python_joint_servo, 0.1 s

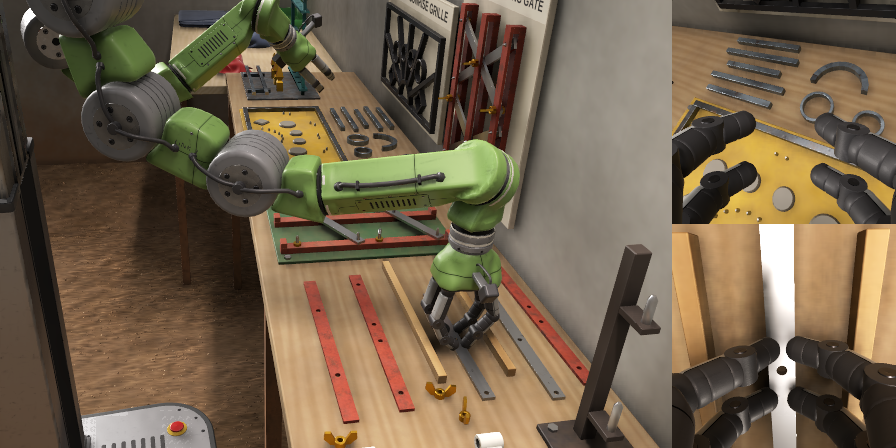R joints 25 15 40 47 134 128 -66, 541 -408 866, 0 0 -100, -100 8 0, 3, tips 18 -10 145, 18 9 145, -18 10 146, -18 -12 145. L joints 10 -32 64 94 131 95 -121, 531 361 1041, 62 45 -64, 32 -89 -31, 36, tips 18 26 147, 18 -26 147, -18 -26 147, -18 26 146. Torso joints 733. Base. Camera 131 -1098 1447, 27 84 -46, 96 -28 5
right.servo_j([0.430, 0.255, 0.704, 0.824, 2.345, 2.235, -1.147])
right.gripper.move(0.003)
right.move_thumb(0.018, -0.010, 0.145)
right.move_index(0.018, 0.009, 0.145)
right.move_middle(-0.018, 0.010, 0.146)
right.move_ring(-0.018, -0.012, 0.145)
left.servo_j([0.172, -0.564, 1.123, 1.637, 2.292, 1.661, -2.120])
left.gripper.move(0.036)
left.move_thumb(0.018, 0.026, 0.147)
left.move_index(0.018, -0.026, 0.147)
left.move_middle(-0.018, -0.026, 0.147)
left.move_ring(-0.018, 0.026, 0.146)
torso.move(0.733)
base.move(0.000, 0.000, 0.000)

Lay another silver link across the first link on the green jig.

right.servo_j([0.427, 0.249, 0.724, 0.823, 2.328, 2.260, -1.161])
right.gripper.move(0.000)
right.move_thumb(0.018, -0.006, 0.144)
right.move_index(0.018, 0.000, 0.142)
right.move_middle(-0.018, 0.000, 0.142)
right.move_ring(-0.018, -0.003, 0.142)
left.move_ring(-0.018, 0.026, 0.147)
